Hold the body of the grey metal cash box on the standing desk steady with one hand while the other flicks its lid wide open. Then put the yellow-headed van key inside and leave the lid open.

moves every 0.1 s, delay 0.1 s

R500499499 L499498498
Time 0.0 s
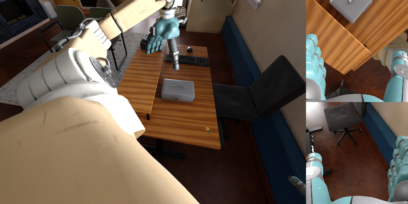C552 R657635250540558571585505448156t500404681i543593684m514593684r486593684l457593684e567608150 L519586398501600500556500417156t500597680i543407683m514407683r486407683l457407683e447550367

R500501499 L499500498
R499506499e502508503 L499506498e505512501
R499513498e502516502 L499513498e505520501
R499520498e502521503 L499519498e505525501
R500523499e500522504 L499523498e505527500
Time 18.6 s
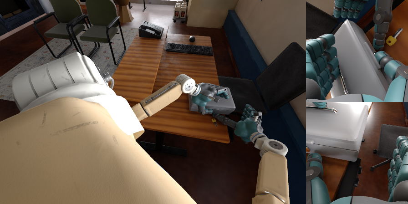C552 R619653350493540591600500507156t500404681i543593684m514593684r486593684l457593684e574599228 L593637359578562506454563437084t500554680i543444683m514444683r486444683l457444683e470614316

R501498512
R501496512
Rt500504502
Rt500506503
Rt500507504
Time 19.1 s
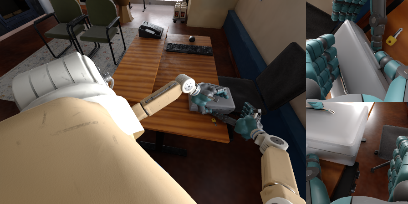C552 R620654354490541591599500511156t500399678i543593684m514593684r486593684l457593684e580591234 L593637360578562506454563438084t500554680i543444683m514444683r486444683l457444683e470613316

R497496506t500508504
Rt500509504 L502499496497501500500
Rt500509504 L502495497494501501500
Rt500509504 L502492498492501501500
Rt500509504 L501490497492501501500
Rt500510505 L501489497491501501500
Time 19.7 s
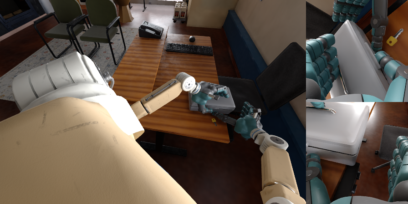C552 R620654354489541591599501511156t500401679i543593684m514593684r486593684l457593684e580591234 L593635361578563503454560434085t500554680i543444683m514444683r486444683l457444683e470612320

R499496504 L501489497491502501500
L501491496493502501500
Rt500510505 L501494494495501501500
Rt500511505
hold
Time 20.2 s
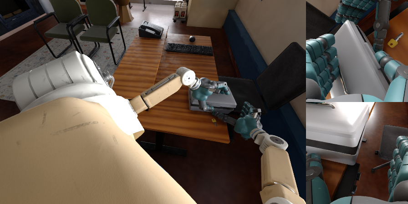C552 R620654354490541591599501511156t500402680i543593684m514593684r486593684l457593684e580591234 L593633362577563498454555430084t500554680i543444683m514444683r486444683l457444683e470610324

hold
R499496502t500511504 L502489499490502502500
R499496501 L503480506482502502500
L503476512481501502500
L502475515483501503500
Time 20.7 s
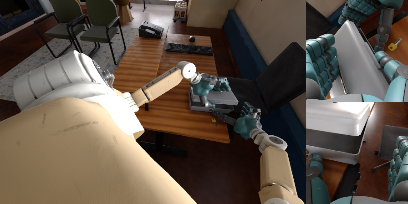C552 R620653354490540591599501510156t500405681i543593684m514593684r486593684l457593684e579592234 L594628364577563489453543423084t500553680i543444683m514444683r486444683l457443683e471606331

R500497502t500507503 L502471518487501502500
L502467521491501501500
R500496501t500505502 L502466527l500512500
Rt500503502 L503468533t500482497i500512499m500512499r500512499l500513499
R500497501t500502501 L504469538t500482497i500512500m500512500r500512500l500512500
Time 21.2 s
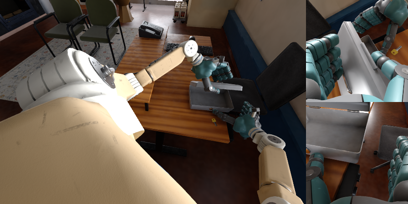C552 R620653355492540591600500508156t500408682i543593684m514593684r486593684l457593684e579592234 L595613376575562477451528417064t500543679i543454683m514454683r486454683l457454683e476593347

Rt500501501 L504472540t500484497i500512499m500512499r500512499l500512499
R499496499t500501500 L503477540500500500500t500486497i500510499m500510499r500510499l500510499
Rt500500499 L501486525t500488498i500509499m500509499r500509499l500509499
Rt500499499 Lt500490499i500508500m500508500r500508500l500508500
Lt500510505i500499502m500499502r500499502l500499502
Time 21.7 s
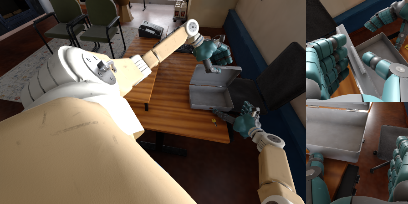C552 R620654355493540591600500508156t500407682i543593684m514593684r486593684l457593684e578591234 L597602394574562476450527417027t500523676i543471682m514471682r486471682l457471682e485578357

R498495496500500500500t500498499 L499497497500500500500t500514505i500497502m500497502r500497502l500497502
Rt500498499 Lt500515504
Rt500497499 Lt500507501
L500498502t500504500i500498500m500498500r500497500l500498500
R498496498 L501494513i500498500m500498500r500498500l500498500
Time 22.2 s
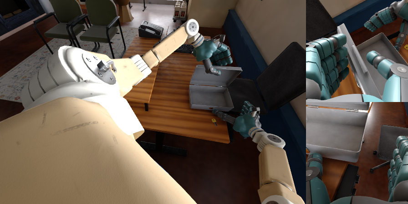C552 R620654355493541591600501508156t500405681i543593684m514593684r486593684l457593684e579591234 L597602394574562475450527417042t500536680i543468684m514468684r486468684l457468684e485578357

R498496499 L503491523501499500500
L504492527
L503493527
L503494527
L502495523
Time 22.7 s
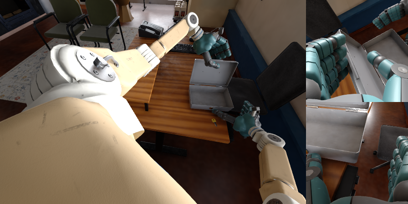C552 R620654356493541591600501508156t500403680i543593684m514593684r486593684l457593684e580590235 L599600408574562476451527417046t500537680i543466684m514466684r486466684l457466684e493569360

L501496511
Rt500501501
L498498497
hold
R497494494 L499495495501500500500t500497500i500503500m500503500r500503500l500503500
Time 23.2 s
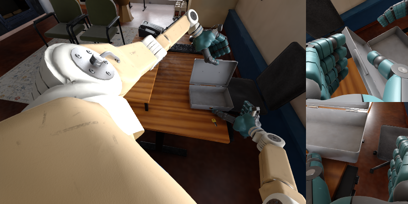C552 R620654356493541591600500508156t500403680i543593684m514593684r486593684l457593684e580590235 L600599413574563476451527417046t500537680i543466684m514466684r486466684l457466684e500562362

R498490485t500501500 L501488489502502501500i500502500m500502500r500502500l500502500
R499487475 L503481483503503502500t500499500
R501485466 L505479473505506504500t500497500i500502500m500502500r500502500l500502500
R503485462 L506483463507510507500t500499500i500501500m500501500r500501500l500501500
R507485459t500499500 L507492456508512509500
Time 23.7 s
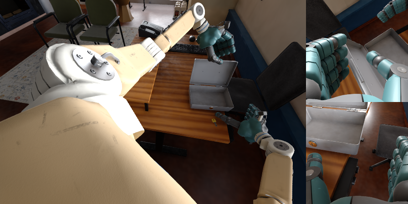C552 R621649345494541591600500507156t500405681i543593684m514593684r486593684l457593684e572601225 L602593405569568475443530423041t500535680i543469684m514469684r486469684l457469684e499564361

R511485456 L507502455509513509500
R513485453 L506512455509514509500
R513486451 L504518456509514510500
R514486450 L503523456509514510500
R515486451 L502526457509513510500
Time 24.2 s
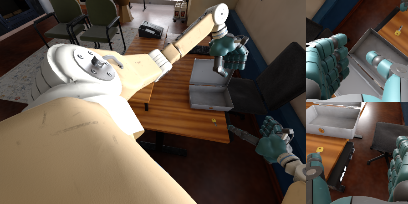C552 R628642320494541591600500507156t500403680i543593684m514593684r486593684l457593684e568611207 L604598381549583474422530446040t500535680i543469684m514469684r486469684l457469684e505572355

R515486453 L501530458509513510500
R514486456 L500532459509514510500
R513487459 L499534460510514510500
R512489463 L498535462510513510500
R507492476 L496536463509513510500
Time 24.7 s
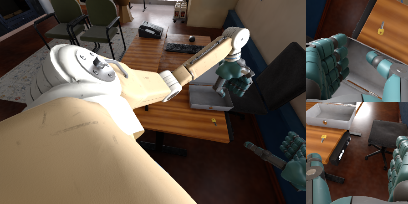C552 R635635297494541591600500507156t500403681i543593684m514593684r486593684l457593684e572612188 L604617360527595482406522473040t500535680i543469684m514469684r486469684l457469684e515584340

L494538465509513510500
L491537469509513509500
L489536473509513509500
L486530480509511508500
L483525486508510507500
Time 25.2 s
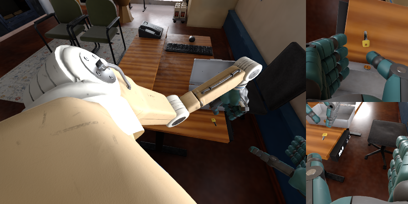C552 R636634293493540591600501507156t500403681i543593684m514593684r486593684l457593684e574612183 L598640342506600497400506501040t500535680i543469684m514469684r486469684l457469684e520598314

L487514493504506505500
L494504498501502502500
hold
R499499500
hold
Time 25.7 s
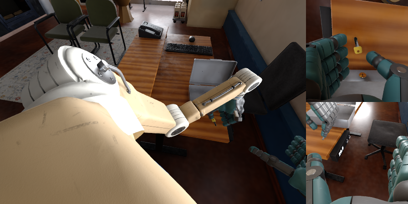C552 R636634293493540591600501507156t500404681i543593684m514593684r486593684l457593684e574612183 L595644341501600500400501507040t500535680i543469684m514469684r486469684l457469684e520600310

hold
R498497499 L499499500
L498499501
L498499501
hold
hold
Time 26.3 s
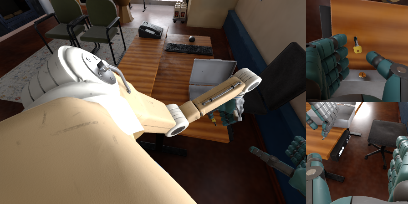C552 R636634293493540591600501507156t500404681i543593684m514593684r486593684l457593684e574612183 L595644341501600500400501507040t500535680i543469684m514469684r486469684l457469684e520600310

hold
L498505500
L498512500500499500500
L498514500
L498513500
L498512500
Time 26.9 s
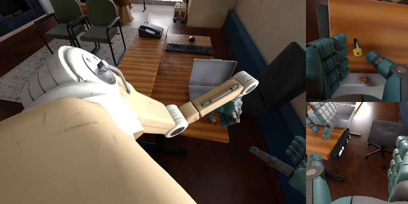C552 R636634293493540591600501507156t500404681i543593684m514593684r486593684l457593684e574612183 L595649342501600500400501506040t500535680i543469684m514469684r486469684l457469684e519601310

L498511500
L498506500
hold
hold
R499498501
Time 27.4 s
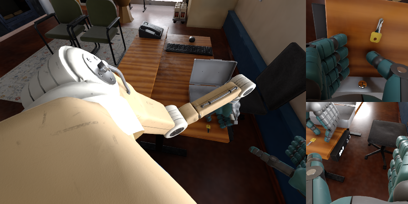C552 R637634293493540591600500507156t500404681i543593684m514593684r486593684l457593684e575612184 L596652342501600501400501506040t500535680i543469684m514469684r486469684l457469684e519601310

L497505499i500499500m500499500
L493496494501503497500r500499500l500499500
L486485487502507495500t500499501
L482480482503509494500
L480485479502509496500
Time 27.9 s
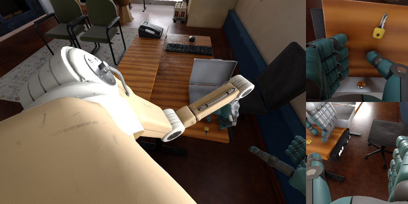C552 R636634293493540591600501507156t500404681i543593684m514593684r486593684l457593684e574612183 L593649339505600502401504511040t500535680i543469684m514469684r486469684l457469684e515605305

L482495481501509499500
L486501484500508501500
L490506489499506503500
L493508494498504505500t500500499
L496510497498502505500
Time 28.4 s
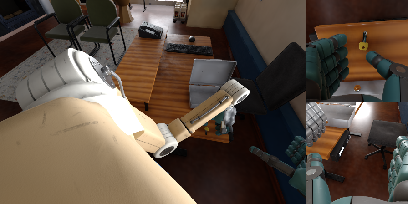C552 R636634293493540591600501507156t500404681i543593684m514593684r486593684l457593684e574612184 L585647331508600503404507526040t500534681i543468684m514468684r486468684l457468684e509610295

L498509499498501504500
L498506500
hold
L498500500500500500500
Lt500501501
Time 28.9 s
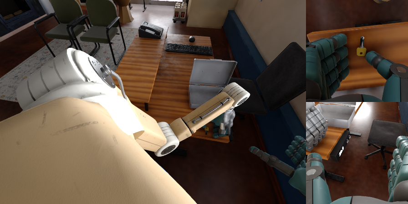C552 R636634293493540591600501507156t500404681i543593684m514593684r486593684l457593684e574612183 L584652330501600500404501528040t500534680i543468683m514468683r486468683l457468683e510609296

Lt500500501i500502500m500502500r500502500l500502500
L494499497500501500500t500496501i500505500m500505500r500505500l500505500
L488498493500502500500
L489499493t500495500i500505500m500505500r500505500l500505500
L495500496t500495500i500505500m500505500r500505500l500505500
L498501499t500495500i500505500m500505500r500505500l500505500
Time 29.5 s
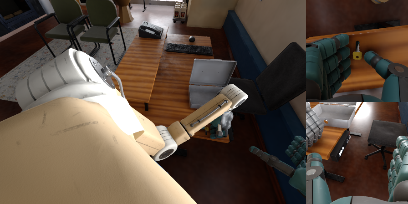C552 R636634293493540591600501507156t500404681i543593684m514593684r486593684l457593684e574612183 L581651328501600500404501530029t500529680i543475683m514475683r486475683l457475683e509611292

Lt500495500i500505500m500505500r500505500l500505500
Lt500495500i500505500m500505500r500505500l500505500
Lt500495500i500505500m500505500r500505500l500505500
Lt500494500i500505500m500505500r500505500l500505500
Li500505500m500505500r500505500l500505500
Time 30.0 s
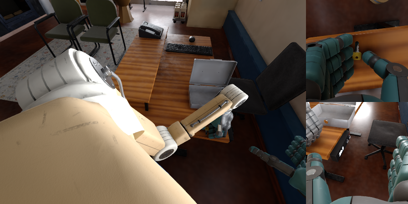C552 R637634293493540591600501507156t500404681i543593684m514593684r486593684l457593684e574612184 L581651328500600501404500529018t500525681i543481683m514481683r486481683l457481683e509611292

Lt500494500i500505500m500505500r500505500l500505500
Lt500494500i500505500m500505500r500505500l500505500
Lt500494500i500505500m500505500r500505500l500505500
Lt500494500i500505500m500505500r500505500l500505500
Lt500494500i500505500m500505500r500505500l500505500
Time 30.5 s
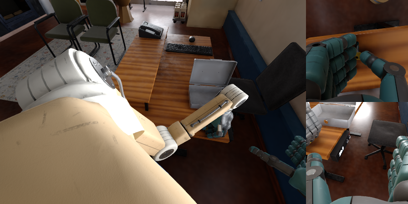C552 R637634293493540591600501507156t500404681i543593684m514593684r486593684l457593684e575612184 L581651328500600501404500529005t500520681i543489683m514489683r486489683l457489683e509611292

Lt500494500
Lt500494500
Lt500494499
Lt500494497i500502499m500502499r500502499l500502499
Lt500488494i500505498m500505498r500505498l500505498
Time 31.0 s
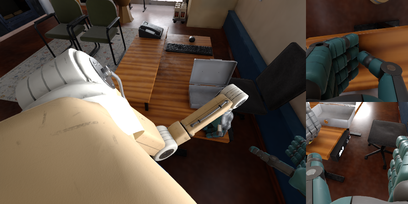C552 R637634293493540591600501507156t500404681i543593684m514593684r486593684l457593684e575612184 L581651328500600501404500529000t500514681i543493683m514493683r486493683l457493683e509611292

L499500500t500482491i500508497m500508497r500508497l500508497
L499496500500500498500i500508497m500508497r500508497l500508497
L499491501501500497500
L499487502501499496500
L499486502501499495500
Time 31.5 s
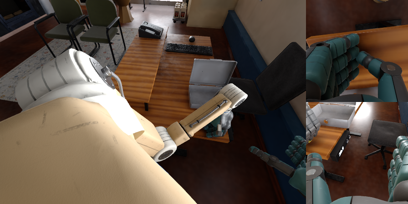C552 R636634293493540591600501507156t500404681i543593684m514593684r486593684l457593684e574612183 L581649328505600501404504529000t500512679i543494683m514494683r486494683l457494683e507611292

L499484504501498494500
L499482507501497494500
L499479508501496493500
L500478509501495493500
L500484506500497495500
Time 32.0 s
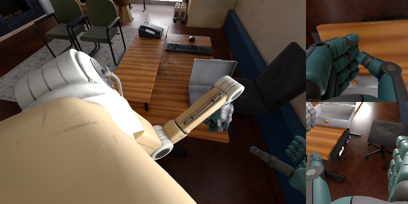C552 R636634293493540591600501507156t500404681i543593684m514593684r486593684l457593684e574612183 L581640331516599504404514524000t500512679i543494683m514494683r486494683l457494683e505612293

hold
L499498500
hold
L498498501500499500500
L500493509500498499500
L503486519499497497500
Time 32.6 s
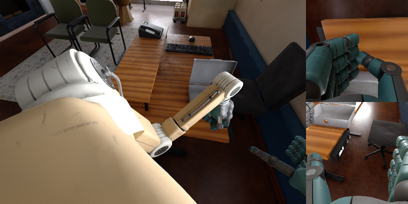C552 R636634293493540591600501507156t500404681i543593684m514593684r486593684l457593684e574612183 L581637333519598504404517521000t500512679i543494683m514494683r486494683l457494683e504612298

L505482530499495495500
L507480539499494494500
L508482544498494494500
L508486548498494495500
L508493549497494498500
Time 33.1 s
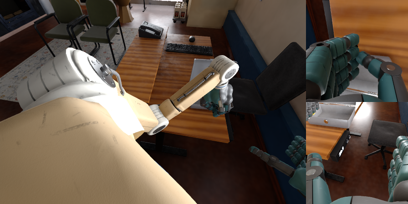C552 R636634293493540591600501507156t500404681i543593684m514593684r486593684l457593684e574612183 L586629350526597504404525512000t500512679i543494683m514494683r486494683l457494683e502607318

L509501550496494500500
L509513545496496501500
L508524538498498502500
L505529525
L502529513
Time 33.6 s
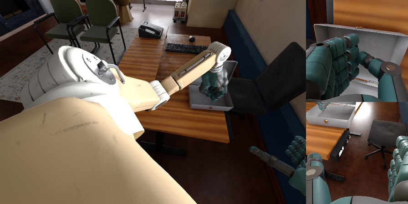C552 R636634292493540591600500507156t500404681i543593684m514593684r486593684l457593684e574612183 L592635376524597498403524502000t500512679i543494683m514494683r486494683l457494683e505593337

L500526505501500499500
L500523500
L500520498
L499516498
L499509498
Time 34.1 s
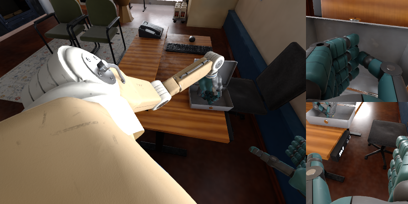C552 R636634292493540591600501507156t500404681i543593684m514593684r486593684l457593684e574612183 L592648379524597499403524502000t500512679i543494683m514494683r486494683l457494683e505594336

hold
hold
hold
Lt500489495i500503498m500503498r500503498l500502498
Lt500504499i500491500m500490500r500490500l500490500
Lt500515501i500484500m500482501r500482501l500484500
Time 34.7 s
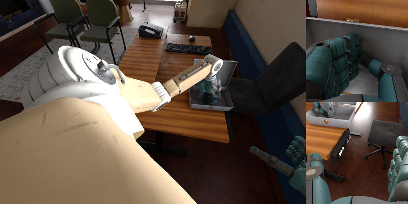C552 R636634293493540591600501507156t500404681i543593684m514593684r486593684l457593684e574612183 L592650379525597499403525503000t500512679i543494683m514494683r486494683l457494683e505595335

Li500487500m500486501r500486501l500487500
L499498499t500521502i500486500m500486500r500486500l500486500
Lt500520502
Lt500519502
L497502499t500517502
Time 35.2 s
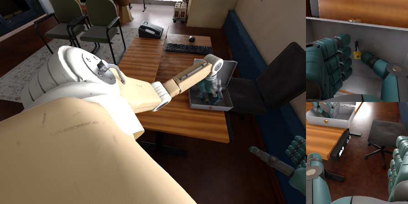C552 R636634293493540591600501507156t500404681i543593684m514593684r486593684l457593684e574612183 L593649379525597499403525503026t500526679i543474683m514474683r486474683l457474683e505595335

hold
Lt500513502
L496503499
L495502499
L494497500t500509502
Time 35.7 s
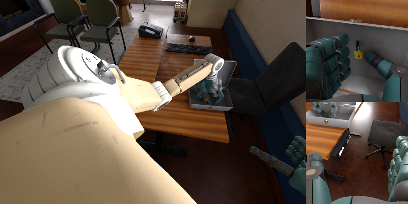C552 R636634293493540591600501507156t500404681i543593684m514593684r486593684l457593684e574612183 L593649379525597499403525503035t500534679i543473683m514473683r486473683l457473683e506595336

L492490500t500508503
L490481501500500500500t500504502
L487474502502501501500t500495500
L480471503506502503500t500491499
L474470505509503505500t500491499
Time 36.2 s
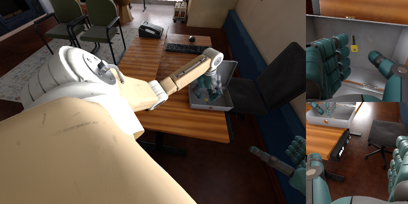C552 R636634292493540591600501507156t500404681i543593684m514593684r486593684l457593684e574612183 L588641380523597502403523504040t500538681i543473683m514473683r486473683l457473683e502595337

L469474507513503507500
L466482509515503508500
L466498509512503507500
L468515509507502505500
L476526507504501503500
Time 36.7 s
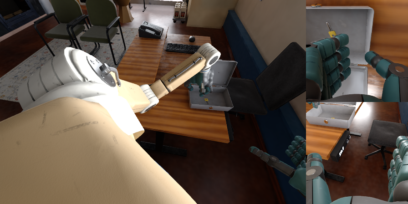C552 R636634293493540591600501507156t500404681i543593684m514593684r486593684l457593684e574612183 L571634385514596522401511513033t500532681i543473683m514473683r486473683l457473683e493599336

L487527504
L495524500
L498519499
L499511499
hold
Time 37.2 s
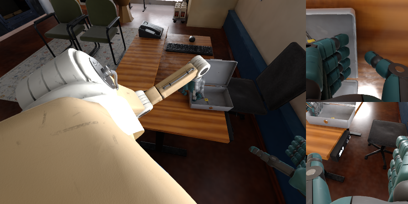C552 R636634293493540591600501507156t500404681i543593684m514593684r486593684l457593684e574612183 L566647387512596525401509514033t500531681i543473683m514473683r486473683l457473683e486604332

hold
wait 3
L500498499
L501498498
hold
hold
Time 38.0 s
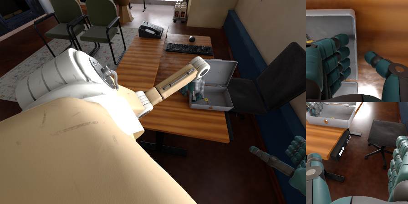C552 R636634293493540591600501507156t500404681i543593684m514593684r486593684l457593684e574612183 L566648387512596525401509514033t500531681i543473683m514473683r486473683l457473683e486604331

Lt500498499i500501500m500501500r500501500l500501500
Lt500494499i500504500m500504500r500504500l500504500
Lt500495500
Lt500495500i500504500m500504500r500504500l500504500
Lt500496500i500504500m500504500r500504500l500504500
Lt500495500i500504500m500504500r500504500l500504500
Lt500495500i500504500m500504500r500504500l500504500
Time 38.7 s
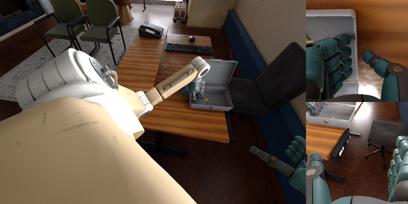C552 R636634293493540591600501507156t500404681i543593684m514593684r486593684l457593684e574612183 L566648387512596525401509514022t500525680i543478683m514478683r486478683l457478683e487604331

Li500504500m500504500r500504500l500504500
Lt500495500i500504500m500504500r500504500l500504500
Li500504500m500504500r500504500l500504500
Lt500496500i500504500m500504500r500504500l500504500
Lt500495500i500504500m500504500r500504500l500504500
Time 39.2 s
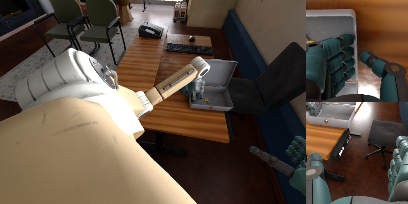C552 R636634293493540591600501507156t500404681i543593684m514593684r486593684l457593684e574612183 L566648387512596525401509514010t500520680i543484683m514484683r486484683l457484683e487604331

Li500504500m500504500r500504500l500504500
Lt500496500i500504500m500504500r500504500l500504500
L499498499t500495500i500499500m500504500r500504500l500504500
Lm500505500r500505500l500505500
Lt500498500i500501500m500501500r500501500l500501500
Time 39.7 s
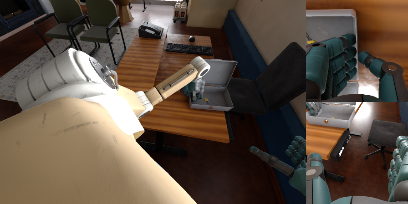C552 R636634293493540591600501507156t500404681i543593684m514593684r486593684l457593684e574612183 L566648387512596525401509514002t500515680i543488683m514488683r486488683l457488683e486604331

Lt500492496i500504498m500504498r500503498l500503498
Lt500485492i500507497m500507497r500506497l500506497
Lt500482490i500508496m500508496r500508496l500508496
Lt500483492i500508497m500508497r500508497l500508497
Li500508497m500508497
hold
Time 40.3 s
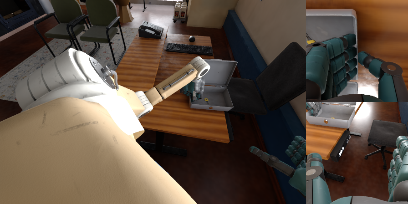C552 R636634293493540591600501507156t500404681i543593684m514593684r486593684l457593684e574612183 L566648387512596525401510513000t500513679i543489683m514489683r486489683l457489683e486604331

hold
L494497505
L488496511
L483496516
L480496520
L477496524
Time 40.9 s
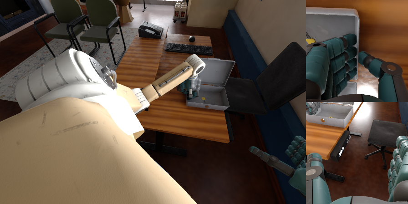C552 R636634293493540591600501507156t500404681i543593684m514593684r486593684l457593684e574612183 L561648392512596524401509514000t500513679i543489683m514489683r486489683l457489683e482603334

L476496526500500500500
L474496527
L473496527501499500500
L473496526501499500500
L473495526
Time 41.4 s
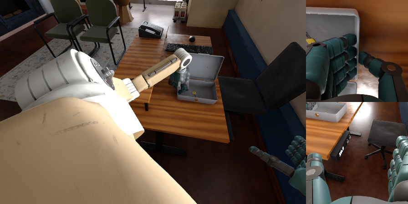C552 R636634293493540591600501507156t500404681i543593684m514593684r486593684l457593684e574612183 L547648407513596524402509517000t500513679i543489683m514489683r486489683l457489683e469595345

L472495526
L472495524501499500500
L472495524
L472495523
L475495521501499500500
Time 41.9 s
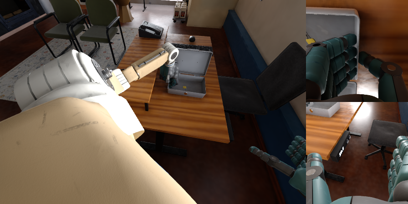C552 R637634292493540591600500507156t500404681i543593684m514593684r486593684l457593684e575612182 L534648420513596524402509518000t500513679i543489683m514489683r486489683l457489683e461589350

L477495518
L477495517
L473494519500500500500
L472494518
R496497501 L496499500500500499500
